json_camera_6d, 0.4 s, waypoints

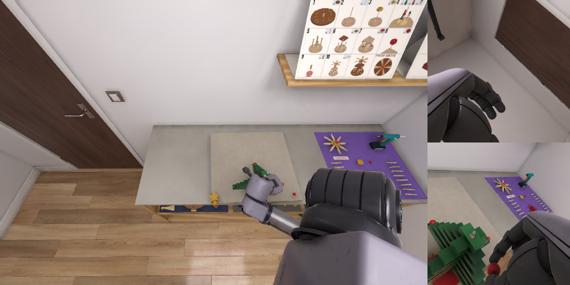R 224 198 757, -6 52 85, 90 -35 28, 5, tips 15 32 124, 22 60 125, 5 44 69, -11 41 61, -27 38 55. L -422 436 375, -64 16 76, 57 76 32, 42, tips 15 -18 124, 23 -76 125, 5 -75 125, -13 -76 122, -34 -76 109. Base. Head -60 58. Camera 1045, 0 -54 -84
{"right": {"position": [0.224, 0.198, 0.757], "rotation": [-0.441, -0.782, 0.441, 0.895, -0.348, 0.278], "gripper": 0.005, "thumb": [0.015, 0.032, 0.124], "index": [0.022, 0.060, 0.125], "middle": [0.005, 0.044, 0.069], "ring": [-0.011, 0.041, 0.061], "little": [-0.027, 0.038, 0.055]}, "left": {"position": [-0.422, 0.436, 0.375], "rotation": [0.521, -0.633, 0.572, 0.570, 0.757, 0.319], "gripper": 0.042, "thumb": [0.015, -0.018, 0.124], "index": [0.023, -0.076, 0.125], "middle": [0.005, -0.075, 0.125], "ring": [-0.013, -0.076, 0.122], "little": [-0.034, -0.076, 0.109]}, "base": [0.000, 0.000, 0.000], "head": [-1.051, 1.006]}

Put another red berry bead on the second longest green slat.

{"right": {"position": [0.252, 0.311, 0.837], "rotation": [0.000, -0.850, 0.527, 1.000, 0.003, 0.004], "gripper": 0.000, "thumb": [0.016, 0.036, 0.123], "index": [0.022, 0.056, 0.124], "middle": [0.005, 0.044, 0.069], "ring": [-0.011, 0.041, 0.061], "little": [-0.027, 0.038, 0.055]}, "left": {"position": [-0.422, 0.436, 0.374], "rotation": [0.521, -0.633, 0.572, 0.570, 0.757, 0.319], "gripper": 0.042, "thumb": [0.015, -0.018, 0.124], "index": [0.023, -0.075, 0.125], "middle": [0.005, -0.075, 0.125], "ring": [-0.014, -0.076, 0.122], "little": [-0.034, -0.076, 0.109]}, "base": [0.000, 0.000, 0.000], "head": [-1.051, 1.006]}
